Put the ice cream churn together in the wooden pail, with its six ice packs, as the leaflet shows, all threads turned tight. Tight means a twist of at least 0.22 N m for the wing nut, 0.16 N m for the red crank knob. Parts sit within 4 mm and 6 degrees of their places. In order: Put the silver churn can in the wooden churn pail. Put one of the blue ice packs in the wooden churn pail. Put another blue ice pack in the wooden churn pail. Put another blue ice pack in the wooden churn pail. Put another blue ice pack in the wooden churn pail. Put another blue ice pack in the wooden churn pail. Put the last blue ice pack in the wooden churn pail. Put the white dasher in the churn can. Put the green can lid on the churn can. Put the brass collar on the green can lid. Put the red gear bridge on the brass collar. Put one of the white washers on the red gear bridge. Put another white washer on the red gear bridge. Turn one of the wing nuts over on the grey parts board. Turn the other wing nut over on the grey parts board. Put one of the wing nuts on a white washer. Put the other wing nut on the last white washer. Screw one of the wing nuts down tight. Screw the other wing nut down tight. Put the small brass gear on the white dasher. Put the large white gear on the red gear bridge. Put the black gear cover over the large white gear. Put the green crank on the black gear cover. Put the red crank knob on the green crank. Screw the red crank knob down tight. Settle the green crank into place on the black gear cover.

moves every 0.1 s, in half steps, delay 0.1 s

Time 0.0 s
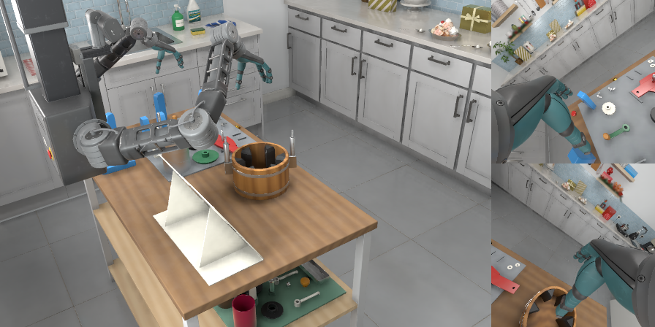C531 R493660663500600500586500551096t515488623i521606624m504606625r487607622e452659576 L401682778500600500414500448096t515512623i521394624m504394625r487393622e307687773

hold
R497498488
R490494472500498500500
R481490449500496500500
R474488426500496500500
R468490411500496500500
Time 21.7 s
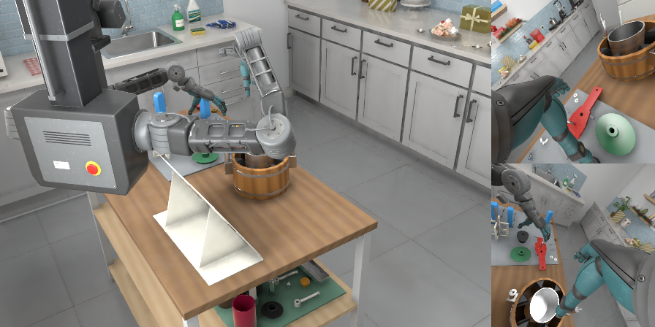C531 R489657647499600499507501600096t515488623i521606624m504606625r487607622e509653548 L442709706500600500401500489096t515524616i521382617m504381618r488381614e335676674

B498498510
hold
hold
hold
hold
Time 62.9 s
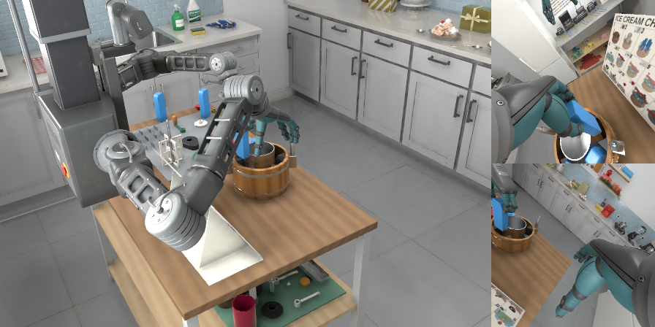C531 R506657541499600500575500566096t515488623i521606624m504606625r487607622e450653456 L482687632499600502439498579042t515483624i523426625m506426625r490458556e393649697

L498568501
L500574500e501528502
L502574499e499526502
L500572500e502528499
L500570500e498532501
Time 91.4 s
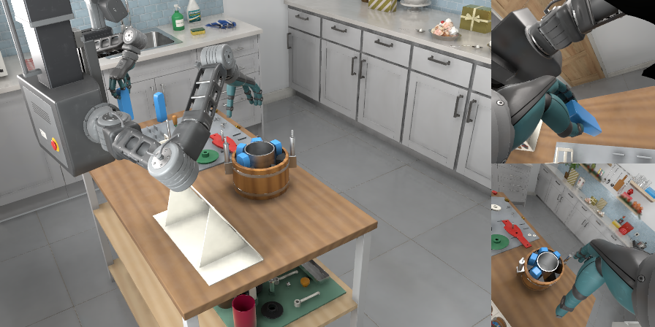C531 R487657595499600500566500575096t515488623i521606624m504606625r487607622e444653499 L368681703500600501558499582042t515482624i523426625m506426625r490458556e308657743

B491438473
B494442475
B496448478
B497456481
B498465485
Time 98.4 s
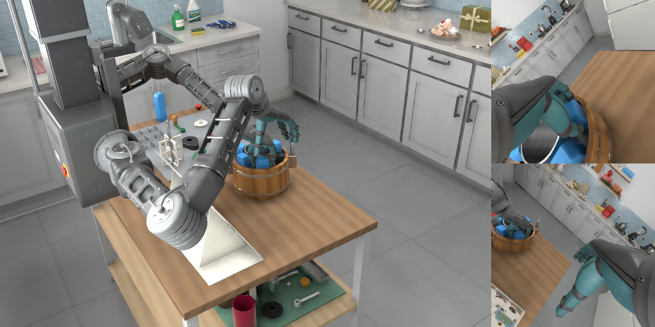C531 R505657542499600500575501567096t515488623i521606624m504606625r487607622e451653456 L499720624500600501401500490042t515482624i523426625m506426625r490458556e409640677

hold
L500502500t500484497i499509498m500508498
Lt500494500i500503500m500503500
Lt500501500i500499500m500499500
Lt500503500i500496500m500497500
Lt500504500i500495500m500495500
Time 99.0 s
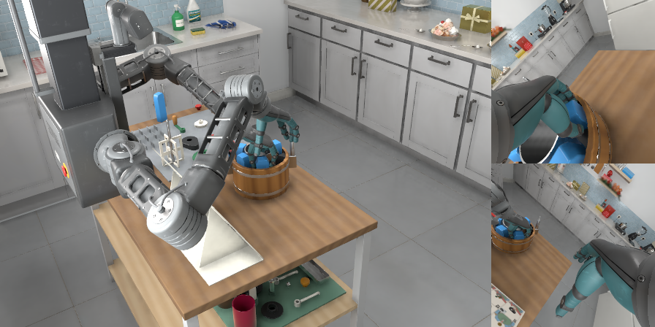C531 R506657542499600500575500567096t515488623i521606624m504606625r487607622e451653456 L499720624500600501401500489045t514484624i523425625m506424625r490458556e409640677

Lt501506500i500493500m500493500r500501504
Lt501504500i500492500m500495500r500501505
Lt501502500i501492500r500500507
Li501493500r500501506
Li502494500r500501505
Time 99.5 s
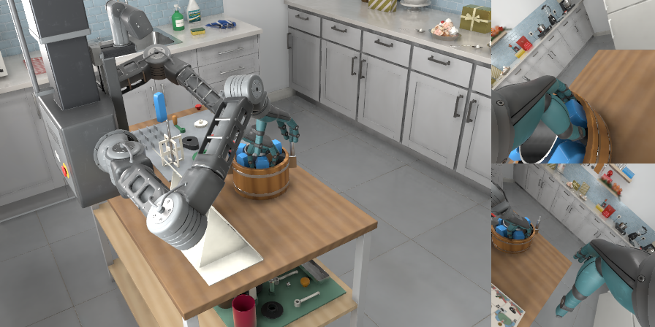C531 R505657542499600500575500567096t515488623i521606624m504606625r487607622e451653456 L499721625500600501401500489056t515489624i523419625m507418625r490458563e409640677

Lt500499500
hold
Li502494500
L501496498t500504500i502490500m500496500
L501478498i502489500m499495500
L501452498i502489500m500496500
L501424498i502493499m500499500e486462502
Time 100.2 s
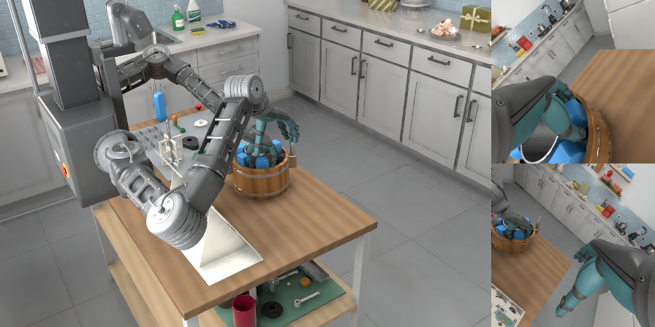C531 R505657542499600500575500567096t515488623i521606624m504606625r487607622e451653456 L499718624500600501401500489065t515492624i524411625m506414625r490459566e408638678

L497408505i500503500e482454503
L481422528500496500500i499506500e467460522
L464448554500494500500e452470543
L449474575501492502500i499503500e441480555
L441488584501490502500e432486559
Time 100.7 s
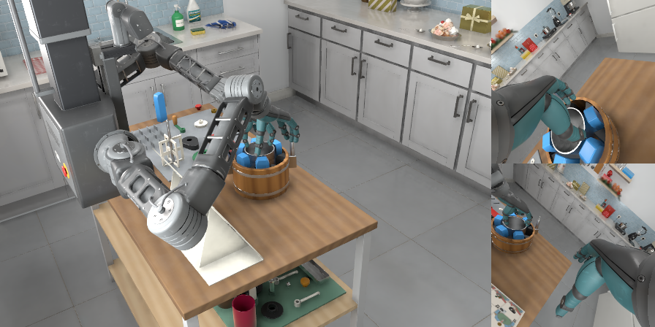C531 R506657541499600500575500567096t515488623i521606624m504606625r487607622e451653456 L495700630501600501401501487065t515493624i524412625m506413625r490459566e401629683

L440496588500490500500e428494559
L440498588500490500500e424498555
L440500588499490502500e425500549
L440500588499488502500e420504546
L440500588500488500500e419508542
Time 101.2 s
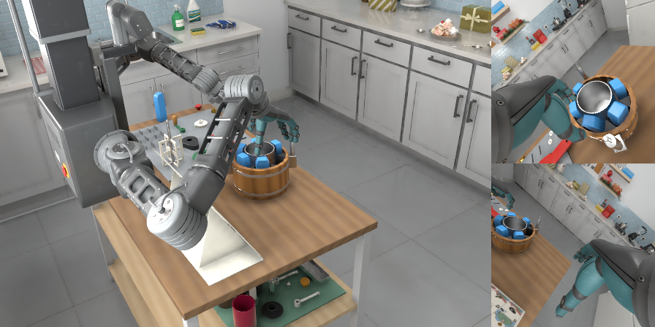C531 R506657542499600500575500567096t515488623i521606624m504606625r487607622e451653456 L477698656500600501403500477064t515493624i524413625m506414625r490459566e376628701

L438502589500488500500e417512537
L440500588501486502500e416516533
L440502586501486502500e416520527
L440500586500486500500e414518521
L440502588500486500500
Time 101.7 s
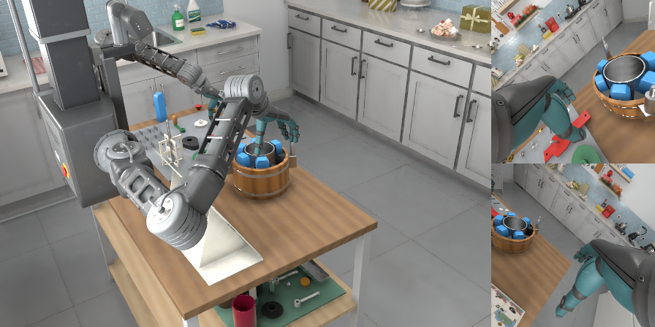C531 R506657542499600500575500567096t515488623i521606624m504606625r487607622e451653456 L460698680500600500407500465064t515493624i524413625m506414625r490459566e352632709

L441502590501486502500
L440502588501484502500
L440502586500484500500
L442504586500484500500
L440504588501484502500
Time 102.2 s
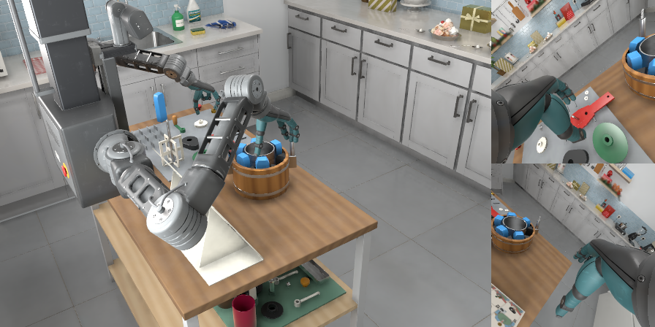C531 R506657542499600500575500567096t515488623i521606624m504606625r487607622e451653456 L443699705500600500413500452064t515493624i524413625m506414625r490459566e330643711

L441504590502484501500
L440504588502484499500
L440504588500484500500
L440504588500484500500
L440504588500484500500
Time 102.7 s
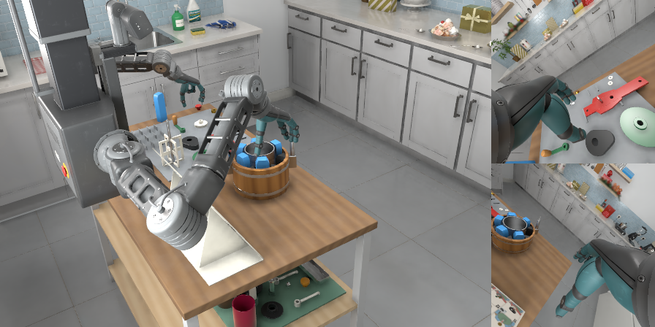C531 R505657542499600500575500567096t515488623i521606624m504606625r487607622e451653456 L426700729500600500421500439064t515493624i524413625m506414625r490459566e314653708

L440506588500486500500
L440506588500486500500
L440508588500486500500
L440508588502486501500
L440508588502488501500
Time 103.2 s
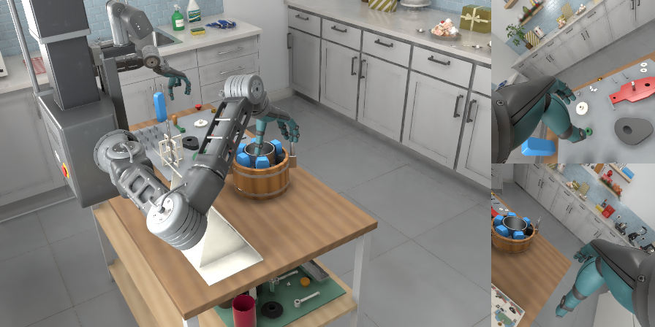C531 R506657542499600500575500567096t515488623i521606624m504606625r487607622e451653456 L409702753500600500430500429064t515493624i524413625m506414625r490459566e306658704

L440508588500488500500
L440510588500488500500
L442512588502488499500
L442514588502488499500
L442516588500490500500
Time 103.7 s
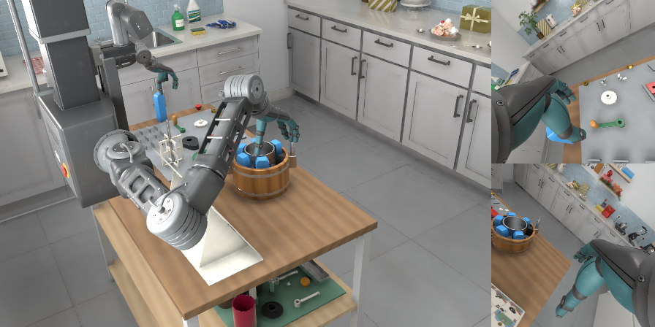C531 R506657542499600500575500567096t515488623i521606624m504606625r487607622e451653456 L393705777500600500439500421064t515493624i524413625m506414625r490459566e305659704

L442520586500490500500
L446526578502490499500
L462532555502492501500
L481532528
L493520510
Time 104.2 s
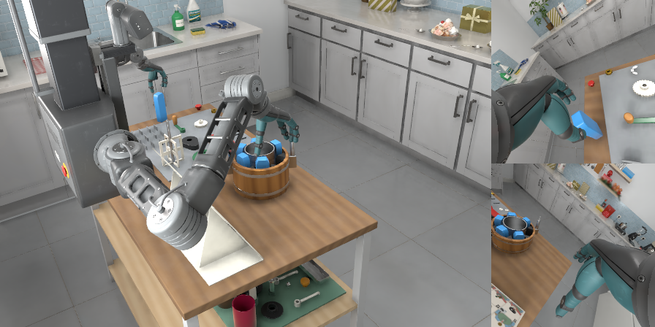C531 R505657542499600500575500567096t515488623i521606624m504606625r487607622e451653456 L379712796499600500445500416064t515493624i524413625m506414625r490459566e310657706

hold
hold
hold
L502516501500498500500
L501532502
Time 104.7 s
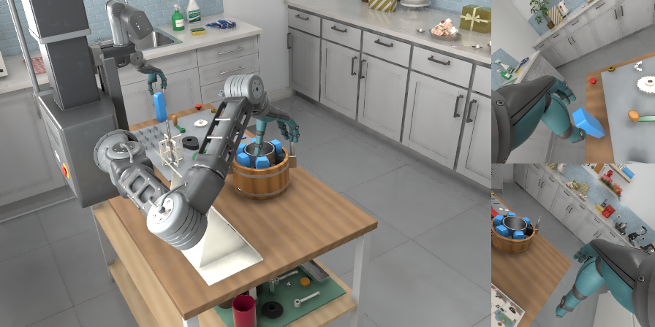C531 R506657542499600500575500567096t515488623i521606624m504606625r487607622e451653456 L379714797499600500445500416064t515493624i524413625m506414625r490459566e310657706

L500540500
L500540500
L500532500
L500524500
L500512500
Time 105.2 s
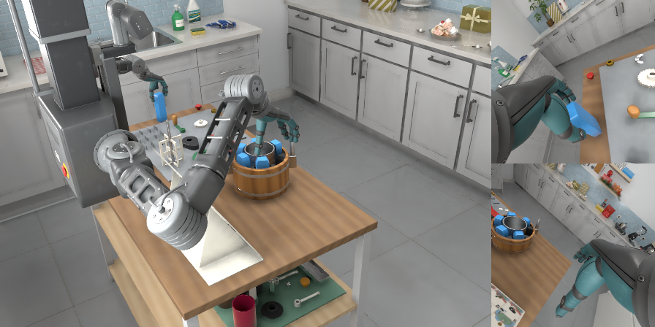C531 R506657542499600500575500567096t515488623i521606624m504606625r487607622e451653456 L379724797499600500446500416064t515493624i524413625m506414625r490459566e312658707

L500504500
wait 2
Lt500495500i500506500m500505500
hold
Lt500495500i500506500m500505500
Lt500495500i500505500m500505500
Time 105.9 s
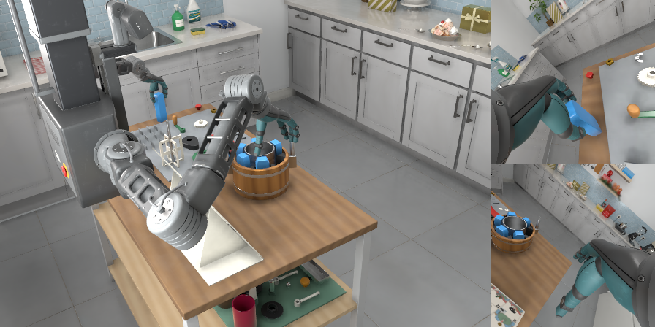C531 R506657542499600500575500567096t515488623i521606624m504606625r487607622e451653456 L379724797499600500446500416055t515489624i524419625m506418625r490459566e312658707

Li500505500m500505500
Lt500496500i500505500m500505500
Lt500496500i500505500m500505500
Lt500496500i500505500m500505500
Lt500501500i500499500m500505500
Lt500493499i500502500m500503499
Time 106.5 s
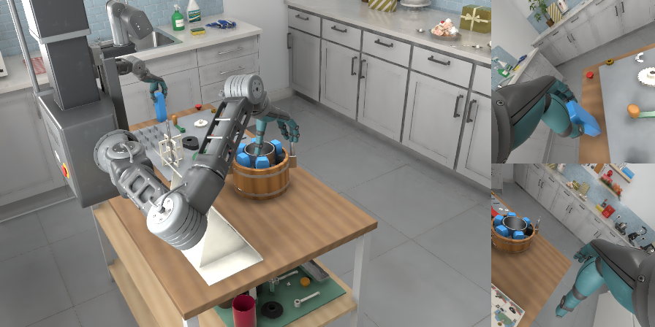C531 R506657542499600500575500567096t515488623i521606624m504606625r487607622e451653456 L379724797499600500446500416044t515485624i524425625m506426626r490459566e312658707

Lt501484498i499506499m500506498r500500497
Lt501476495i499511498m500509497
Lt501478496i499510498r500500497
Lt501478496i499512498m499512497r500500497
hold
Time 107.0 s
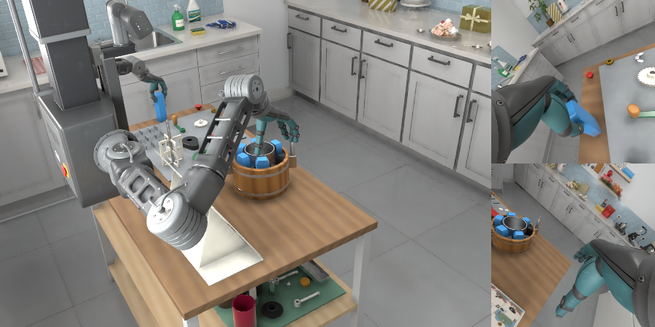C531 R506657542499600500575500567096t515488623i521606624m504606625r487607622e451653456 L379724797499600500446500416042t515482624i524425625m506426625r490459562e312658707

Lr500500497
Lt502478495r500500497
L502488499
L501466498r500499497
L511440488
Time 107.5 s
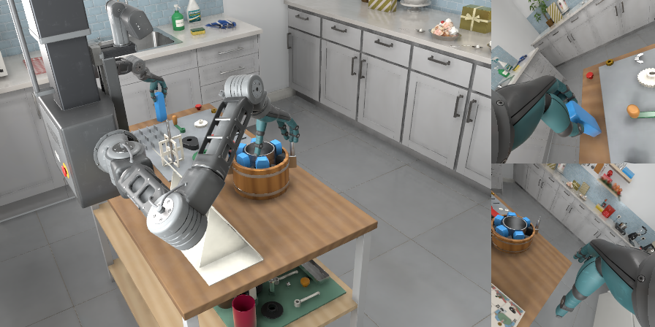C531 R506657541499600500575500567096t515488623i521606624m504606625r487607622e451653456 L379721797499600500446500416042t516483624i524426625m506426626r490459558e311658707

L523418472500498500500
L539414455t501478495r500499499
L552424441500498500500
L557436431
L561446424
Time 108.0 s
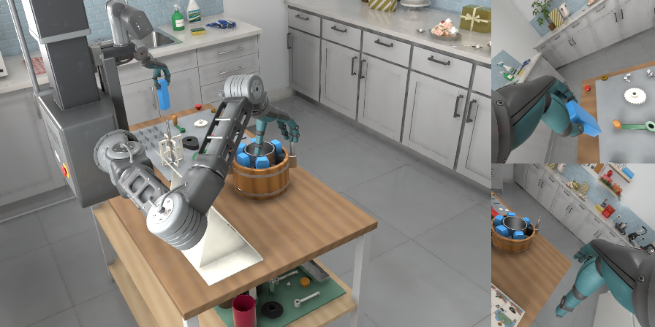C531 R506657542499600500575500567096t515488623i521606624m504606625r487607622e451653456 L390701784499600501447500415042t515483624i524426625m506426626r490458556e308657705

L564456421498498501500
L568462420
L568466420500498500500
L568470418
Re498500501 L568474418498498501500e532474511
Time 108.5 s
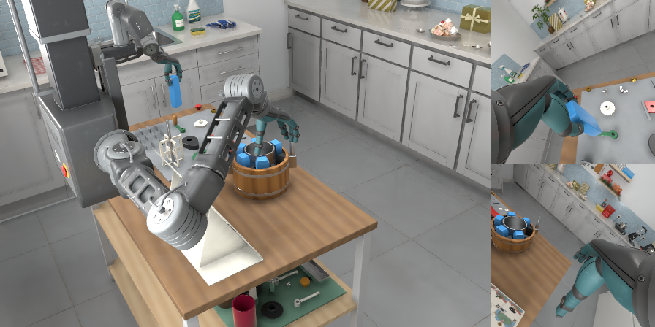C531 R506657542499600500575501567096t515488623i521606624m504606625r487607622e451653456 L409691762499600501449501414042t515483624i524426625m506426626r490458556e312655707

L570474417498498501500e541468513
L570474417500498500500e543468512
L569482415500498500500
L569480415498498501500
L569482415498498501500
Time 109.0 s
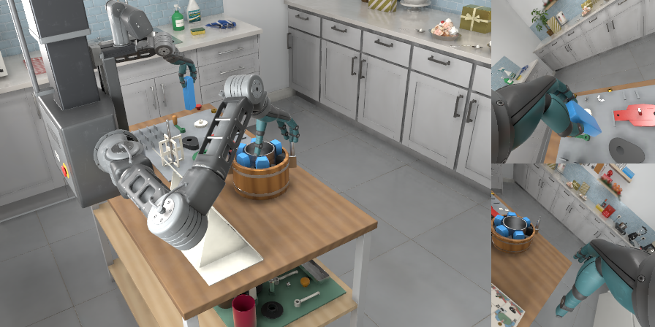C531 R506657541499600500575501567096t515488623i521606624m504606625r487607622e451654457 L428685739499600500451500413042t515483624i524426625m506426626r490458556e325646710

L572484417500498500500
L571486415500498500500e571460502
L571486415500496500500
L570486417
L570490417498498501500
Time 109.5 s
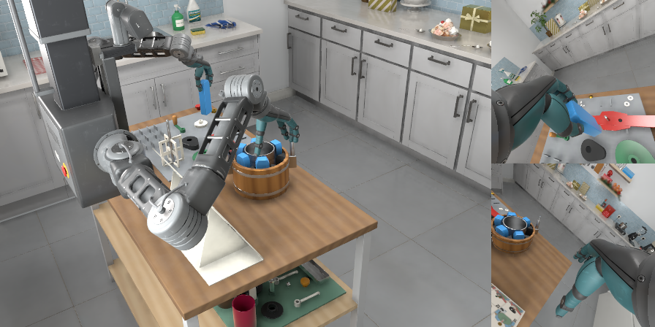C531 R506657542499600500575501567096t515488623i521606624m504606625r487607622e451654457 L448681716499600501453500412042t515483624i524426625m506426626r490458556e346637711

L569488415e586468481
L571490415499498498500e588466474
L572490417499496498500
L571492415
L571492415500498500500
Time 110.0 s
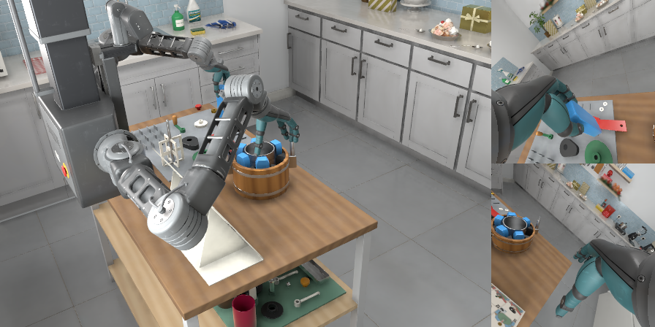C531 R506657542499600500575501567096t515488623i521606624m504606625r487607622e451654457 L467679692500600500456500410042t515483624i524426625m506426626r490458556e371630704

L571492415e589480449
L569494415500498500500
L569496415
L571498415500498500500
L571496415e580498425
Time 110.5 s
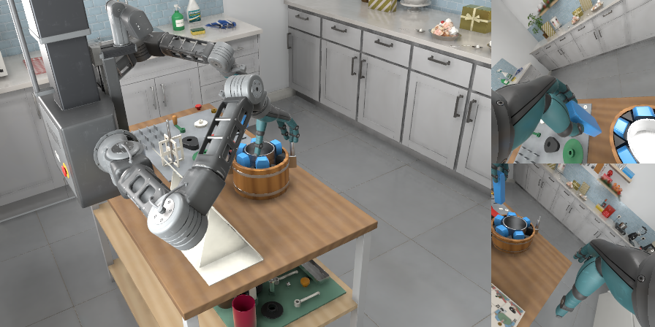C531 R505657542499600500575501567096t515488623i521606624m504606625r487607622e451654457 L487677669499600500457500410042t515483624i524426625m506426626r490458556e395627688

L571498415501498498500e574498418
L571498415501498498500e570506413
L571502415e569514407
L570502417e566526404
L568504418499498498500e561548401
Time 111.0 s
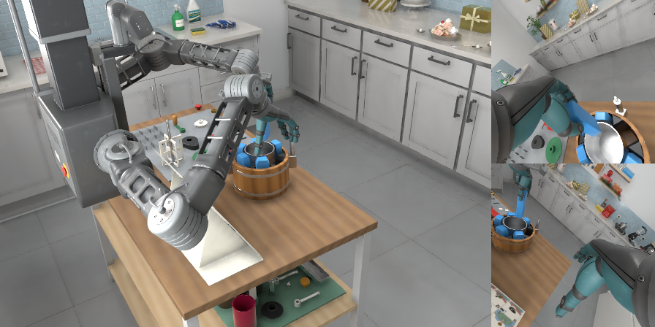C531 R506657542499600500575501567096t515488623i521606624m504606625r487607622e451654457 L505677648500600500459500409042t515483624i524426625m506426626r490458556e411629669

L554510434e550552415
L534520461
L516518485t500478495m500511496r500499500
L505510496
hold
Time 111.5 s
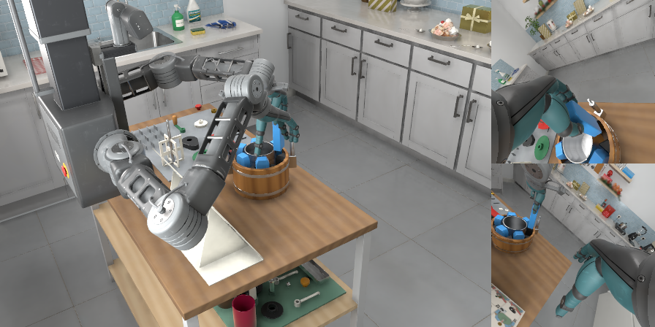C531 R505657542499600500575501567096t515488623i521606624m504606625r487607622e451654457 L515681636500600500460500408042t515483624i524426625m506426626r490457556e421639650

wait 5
L501498502
hold
hold
L500498500
hold
L499500498501498502500
L499504496
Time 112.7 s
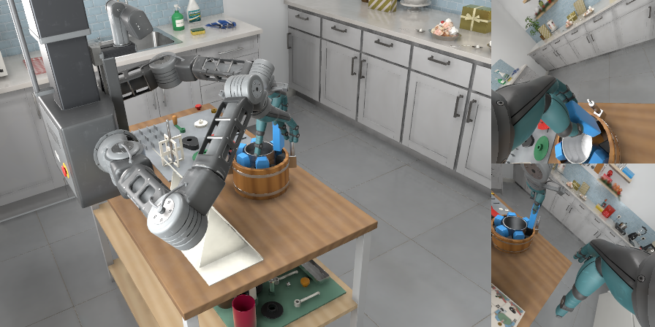C531 R505657542499600500575500567096t515488623i521606624m504606625r487607622e451654457 L515681636500600500460500408042t514483624i524426625m506426625r490457556e421639650

L499512496500498500500
L500520500t502478495
L501532502
L500542500e505532509
L500556500
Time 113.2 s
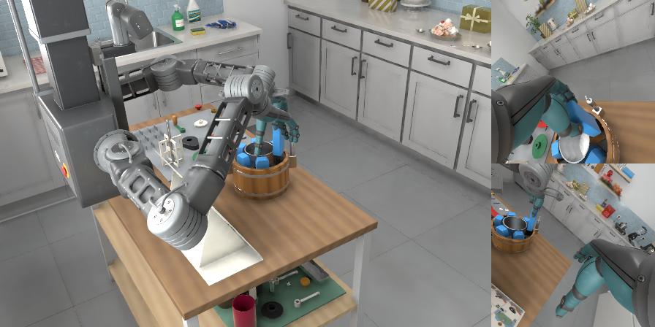C531 R506657542499600500575500567096t515488623i521606624m504606625r487607622e451654457 L515689635500600500461500408042t515483624i524426625m506426625r490457556e422643651

L500566500
L500572500e504544507
L500572500e504550505
L500572500
L500568500
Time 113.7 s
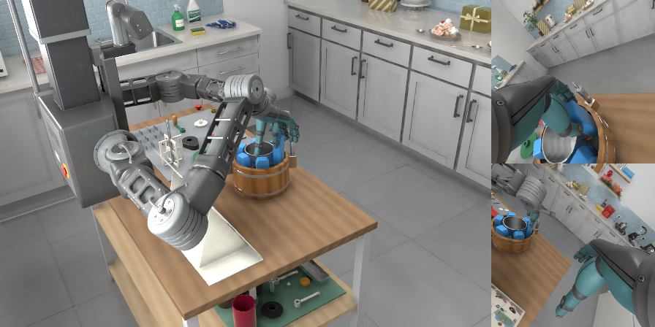C531 R505657542499600500575500567096t515488623i521606624m504606625r487607622e451654457 L515708635500600500461500408042t515483624i524426625m506426625r490457556e423656653

L500558500e501544498
L500544500e499540498
L500532500e499524498
L502520501e499508498
L502510501
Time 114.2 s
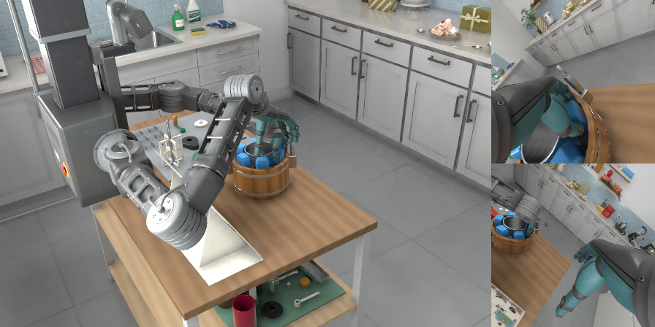C531 R505657542499600500574501567096t515488623i521606624m504606625r487607622e451654456 L515720636500600501461500408041t515483624i523427625m506426625r490457556e423663652

L502502499t503477495
L502500499
hold
Lt502482497i500508499m500508498
Lt500494500i500503500m500503500
Lt500501500i500499500m500499500
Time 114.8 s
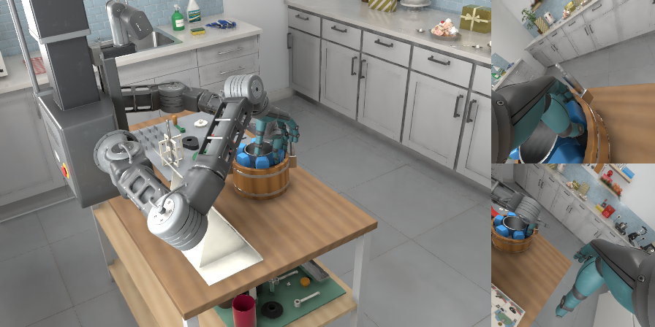C531 R505657542499600500575500567096t515488623i521606624m504606625r487607622e451654457 L515720636500600501461501408042t515483624i523427625m506427625r490457556e423663652

Lt500503500i500497500m500497500
Lt500504500i500494500m500494500
Lt500505500i501490500m500492500r500502504
Li501488500r500501505
Lt500501500i502488500r500501505
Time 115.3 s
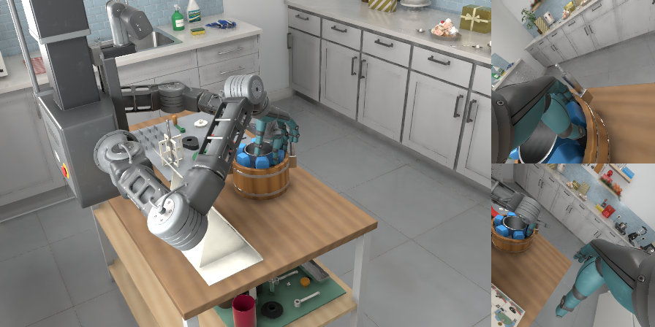C531 R505657542499600500575501567096t515488623i521606624m504606625r487607622e451654457 L515720635500600501461501408053t515490625i522424625m506420625r490458558e423663652

L502500501t500499500i503488500r500501506
Li503489500
Li504489500r500501504
Lt500499500i504489500
Li504488500
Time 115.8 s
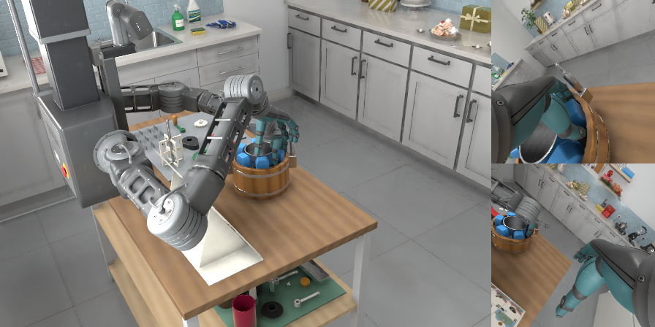C531 R505657542499600500575501567096t515488623i521606624m504606625r487607622e451654457 L514720635500600501461500408055t515489625i522421625m506418625r490459565e423663652

hold
Li504487500
L506498505
L506484505i505487500
L505466503i505487500
L504442501i505490499
L500426500i499504500
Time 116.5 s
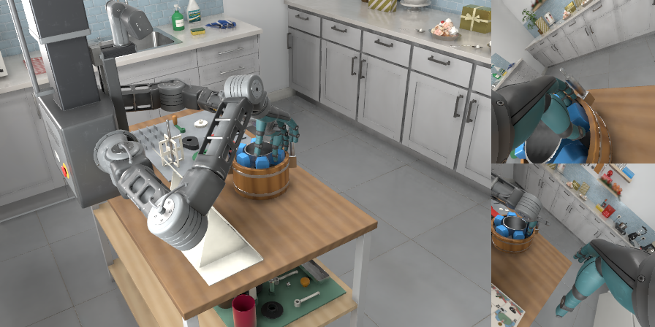C531 R506657542499600500575500567096t515488623i521606624m504606625r487607622e451654457 L515713635500600501461501408061t515489625i528407625m506418625r490459566e423660653

L498420501i497509500
L500424500i496509501
L500440500
L500460500i499503500
L500480500
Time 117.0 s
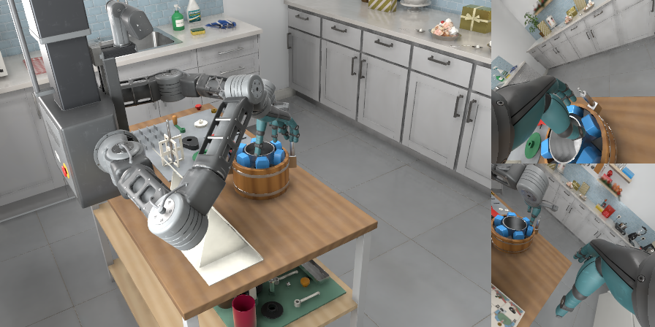C531 R506657542499600500575500567096t515488623i521606624m504606625r487607622e451654457 L514696635500600500461500408056t515489625i524417626m506418625r490459566e422652653

hold
hold
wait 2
B500501499
B501505495
B501512487
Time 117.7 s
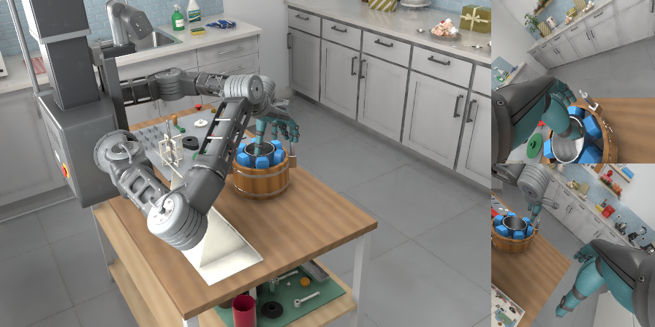C531 R505657541499600500575501566096t515488623i521606624m504606625r487607622e450654457 L515695635500600500460500408056t515489625i524418625m506418625r490459566e423652653

B500521477
B500530467
B499538458
B497546451
B496553444
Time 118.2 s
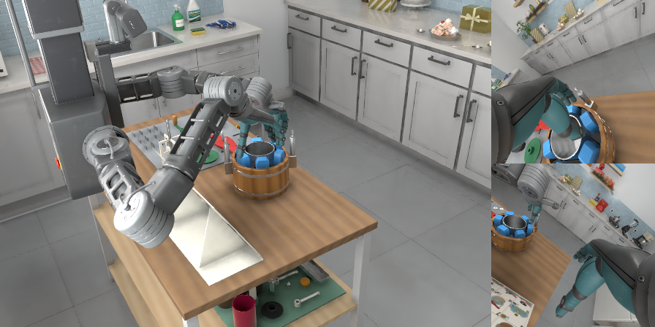C531 R491657538499600500583500556096t515488623i521606624m504606625r487607622e424654462 L513695630500600500449500414056t515489625i524418625m506418625r490459566e424652660

B493558438
B489562434
B486564431
B482565429
B478565428
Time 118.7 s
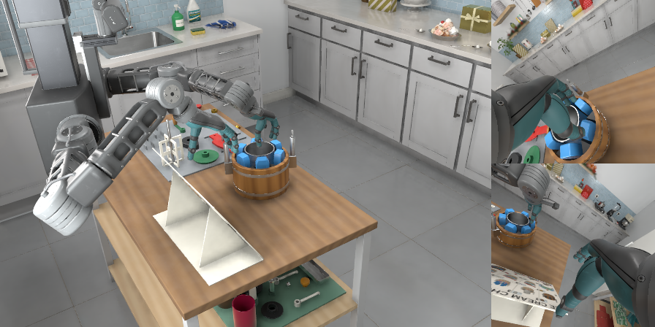C531 R456657537500600501594500533096t515488623i521606624m504606625r487607622e372654479 L500695620500600501429500430056t515489625i524418625m506418625r490459566e421652671

B475563429
B473559432
B472554436
B472548441
B472541447
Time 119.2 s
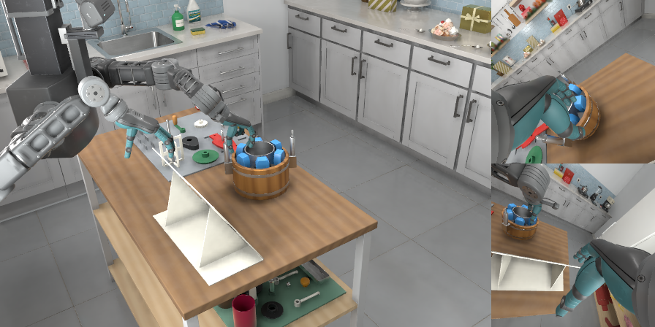C531 R413657541500600501600500508096t515488623i521606624m504606625r487607622e318654506 L477695610500600501413500450056t515489625i524418625m506418625r490459566e414652679

B475533454
B479527462
B483520471
B488513480
B494506490
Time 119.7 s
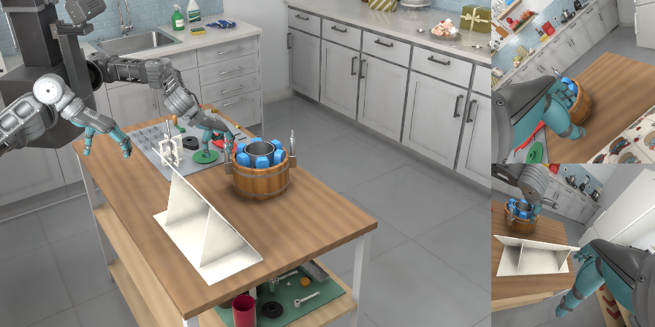C531 R389657545500600501600500495096t515488623i521606624m504606625r487607622e290654523 L461695605500600501407500462056t515489625i524418625m506418625r490459566e408652681

hold
hold
hold
hold
hold
